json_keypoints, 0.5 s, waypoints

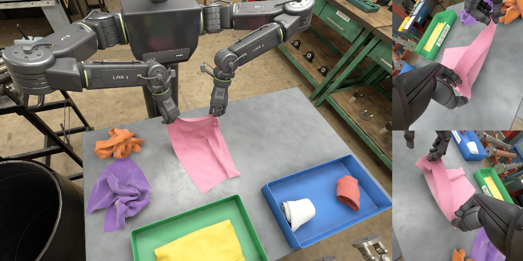R 356 -53 960, -24 -11 -96, 87 42 -27, 0, tips 14 35 104, 18 43 106, 2 38 105, -11 39 102, -24 40 91. L 356 130 961, -24 12 -96, -87 42 27, 32, tips 12 -16 105, 19 -60 106, 2 -62 106, -11 -63 103, -24 -65 92. Base. Camera 802 -150 1563, -50 24 -83, 33 94 8
{"right": {"points": [385.5, -39.6, 1075.6, 347.4, -57.5, 962.8, 364.8, -49.1, 957.4], "thumb": [13.8, 35.0, 104.1], "index": [18.4, 42.9, 105.8], "middle": [2.4, 37.7, 105.2], "ring": [-10.8, 38.5, 102.2], "little": [-23.7, 40.1, 91.3]}, "left": {"points": [385.3, 116.0, 1077.0, 333.6, 141.3, 968.5, 378.8, 119.2, 954.4], "thumb": [12.5, -16.3, 104.8], "index": [19.1, -60.2, 106.2], "middle": [2.2, -62.3, 106.2], "ring": [-11.0, -62.7, 102.8], "little": [-24.1, -64.7, 92.5]}, "base": [0.0, 0.0, 0.000]}

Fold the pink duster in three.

{"right": {"points": [390.1, -42.0, 1104.0, 359.6, -57.2, 988.5, 377.3, -48.7, 984.4], "thumb": [15.0, 50.7, 97.5], "index": [16.6, 31.6, 101.6], "middle": [3.5, 33.6, 103.1], "ring": [-10.8, 39.0, 102.2], "little": [-23.6, 40.0, 91.2]}, "left": {"points": [387.3, 151.6, 1111.7, 341.4, 172.6, 998.9, 392.9, 145.4, 988.4], "thumb": [12.4, -12.8, 104.7], "index": [18.0, -65.5, 105.2], "middle": [3.8, -65.6, 105.5], "ring": [-10.2, -65.7, 101.8], "little": [-23.3, -67.6, 91.8]}}
